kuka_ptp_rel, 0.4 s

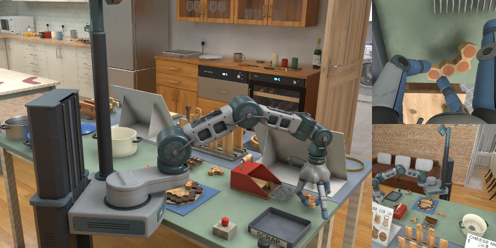R joints -29 17 57 59 0 64 0, 706 190 50, 0 0 -100, 98 22 0, 20, tips 0 -20 157, 108 0 151, 0 19 157, -108 0 151. Torso joints 542. Base. Camera 367 -1137 765, -9 95 -31, 100 10 0

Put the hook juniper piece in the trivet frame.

PTP_REL {A1 -6.02, A2 5.32, A3 -15.63, A4 10.66, A5 0.17, A6 5.00, A7 20.84}
GRIP(5.3)
SET_index({index_x -0.6, index_y 0.0, index_z -0.7})
SET_ring({ring_x 6.3, ring_y 0.0, ring_z 3.2})
